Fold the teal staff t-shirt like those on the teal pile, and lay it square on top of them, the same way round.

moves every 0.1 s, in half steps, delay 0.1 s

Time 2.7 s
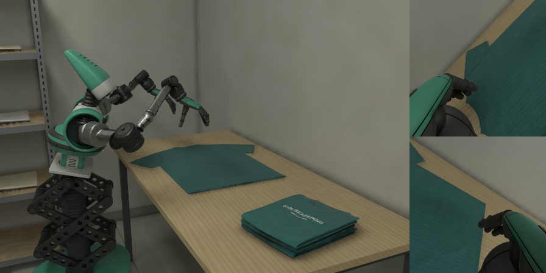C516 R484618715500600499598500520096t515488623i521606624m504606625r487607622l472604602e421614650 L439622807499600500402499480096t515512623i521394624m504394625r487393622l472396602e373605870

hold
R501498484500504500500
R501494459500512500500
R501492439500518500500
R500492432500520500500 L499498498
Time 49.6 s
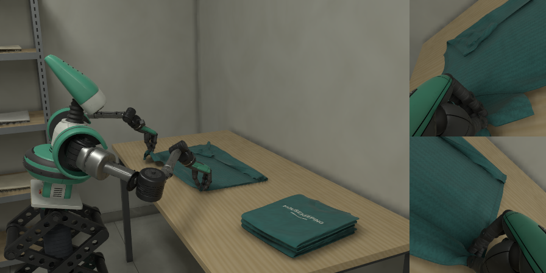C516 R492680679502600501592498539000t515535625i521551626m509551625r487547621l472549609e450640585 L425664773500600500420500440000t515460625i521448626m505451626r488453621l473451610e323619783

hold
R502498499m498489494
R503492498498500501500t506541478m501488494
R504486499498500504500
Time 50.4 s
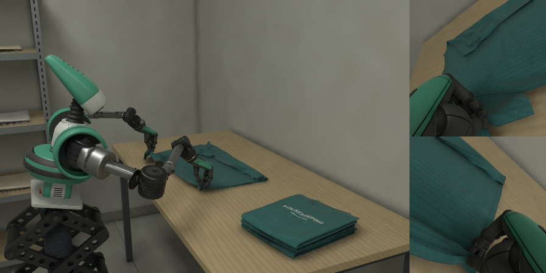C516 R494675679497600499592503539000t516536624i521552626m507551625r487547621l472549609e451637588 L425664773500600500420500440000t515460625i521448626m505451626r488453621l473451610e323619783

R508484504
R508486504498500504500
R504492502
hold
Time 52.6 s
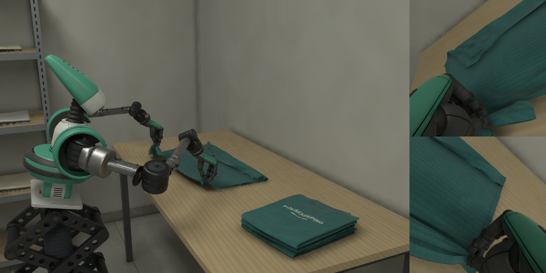C516 R497671680490599496592511538000t516536624i521552626m507551625r487547621l472549609e453635593 L434656777500600499416499445000t515460625i521448626m505451626r488453621l473451610e332621785

R508498504498500504500 L531484514502506499500
R508498504498500504500 L534486514500506500500
R508498504498500504500 L537488515500506500500
R508498504498500504500 L539490518500506500500
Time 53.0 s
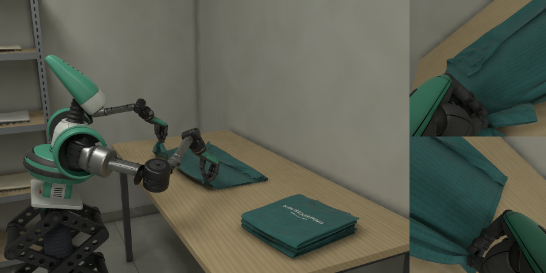C516 R499671681487599494591514538000t516536624i521552626m507551625r487547621l472549609e454634596 L440653780500600500414500449000t515460625i521448626m505451626r488453621l473451610e338622786

R510498503498500504500 L542490518502506499500
R511498504498500504500 L545490518502506499500
R511498504496500505500 L548492519500506500500
R512498506498500507500 L550494522500508500500
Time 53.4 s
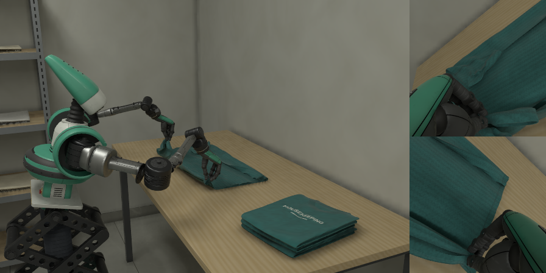C516 R501671682484598493591518538000t516536624i521552626m507551625r487547621l472549609e455634599 L449652784500600500412500453000t515460625i521448626m505451626r488453621l473451610e347623785

R514498505 L550496522502508499500
R512500506498500504500 L547500522503508498500e539498495
R511502504498500504500 L547506522502506496500e538498493
R512502506498500504500 L547512522502506496500
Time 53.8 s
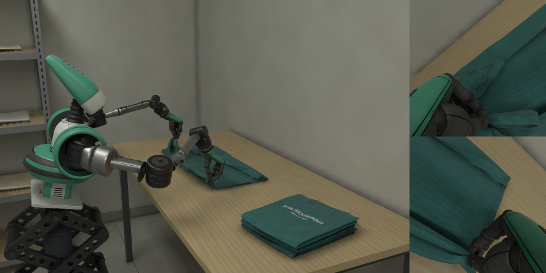C516 R503671683480598491590522538000t516536624i521552626m507551625r487547621l472549609e456633602 L460651789500600501409500458000t515460625i521448626m505451626r488453621l473451610e356623784

R512502506498500504500 L548518519502508496500
R512506506498500504500 L546524520502508496500
R514506505498500504500 L546526520502506496500
R514506505498500504500 L543526520502506496500t505460477
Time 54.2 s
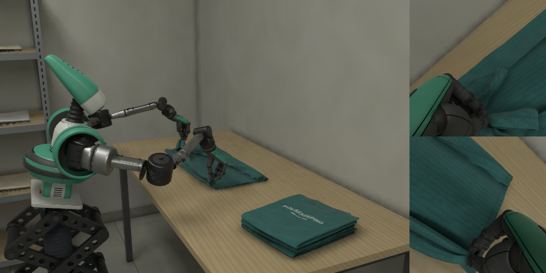C516 R506672684477597490589525537000t516536624i521552626m507551625r487547621l472549609e456632606 L470656793502600501407503462000t515460625i521448626m505451626r488453621l473451610e364625782

R511506504498500504500 L539526518502506496500
R509506505 L538524516502506496500
R511506504500500503500 L537524515502506496500
R511506504498500504500 L534524514500506497500
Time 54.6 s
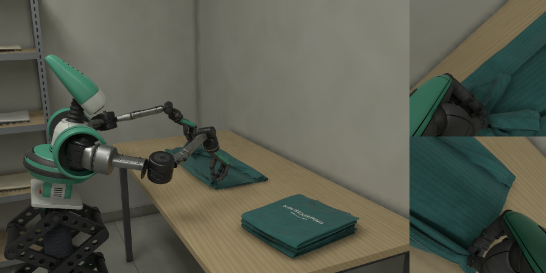C516 R508673685474596489589528537000t516536624i521552626m507551625r487547621l472549609e456632609 L478661797505600502406505467000t515460625i521448626m505451626r488453621l473451610e371627779

R510506503498500504500 L530524512500504497500
R508506504 L528522514500504497500
R507504502500500503500 L527522512
R507504502 L526522510502504499500
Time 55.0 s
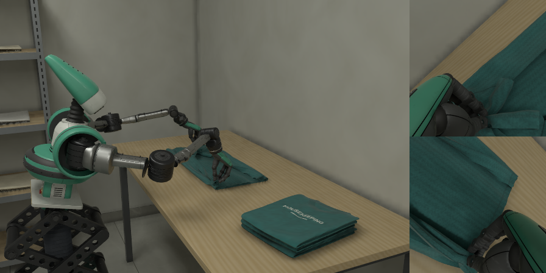C516 R510675686472595488588531537000t516536624i521552626m507551625r487547621l472549609e456632612 L485666800506600502405506470000t515460625i521448626m505451626r488453621l473451610e377629775

R507506502500500503500 L523522510503504498500
R507506502 L520522510
R505504504497500502500 L519520508500502497500
R505504504 L519520508500504497500
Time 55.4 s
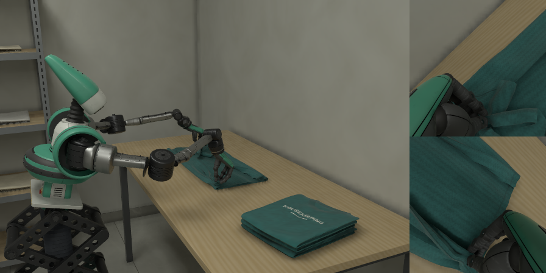C516 R512676686470595488587532537000t516536624i521552626m507551625r487547621l472549609e456631615 L490671802507600502404507472000t515460625i521448626m505451626r488453621l473451610e382630772

R507504502500500503500 L519520508
R506506501 L516520508502502499500
hold
L503502500
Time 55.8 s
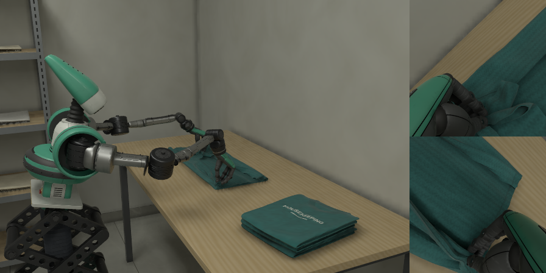C516 R513677687468594487586534537000t516536624i521552626m507551625r487547621l472549609e456631617 L493675803508600503404509474000t515460625i521448626m505451626r488453621l473451610e387631768

R500498500 L500498500500500500500
hold
L500500500
R500500500498500501500
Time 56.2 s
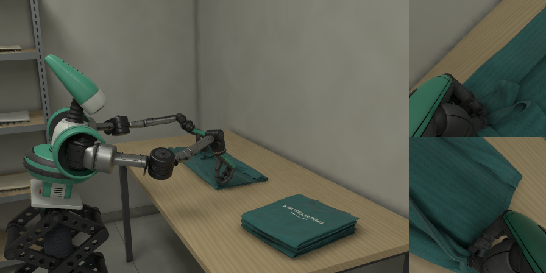C516 R513677687469594487587534537000t516536624i521552626m507551625r487547621l472549609e456631617 L494675803508600503404509474000t515460625i521448626m505451626r488453621l473451610e387631768

hold
hold
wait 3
Rt505540479i497476488r500501500 Lt505461478i498523489m500512493r500499500l499500500
R500498500500500497500t503526488i498487494m498497497r499508501l498507501 L500498500t503476488i499512494m499502496r499492501l498494501
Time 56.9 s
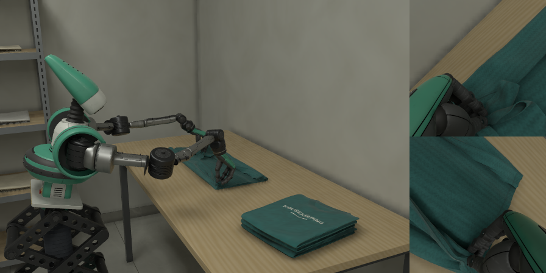C516 R513677687468594486586535536000t516536624i521552626m507551625r487547621l472549609e456631617 L494675803508600503404509474000t515460625i521448626m505451626r488453621l473451610e387631768

R500496500t500501498i500510501m498513500r499520501l498518501 L499496498t500503498i500491499m499488500r499479502l497480501
Rt500483500i500521500m499519500r500525500l500525500 L499496498498502501500t499521501i500478500m500478501r500478501l500474500
R500494500502500496500t499477501i501520500m499517500l501518499 L500496500t500525501i499478500m500474501r501480500
R500494500504500495500i500515498m499513500r501510499l501509499 L502494499i500485500m500484499r501489499
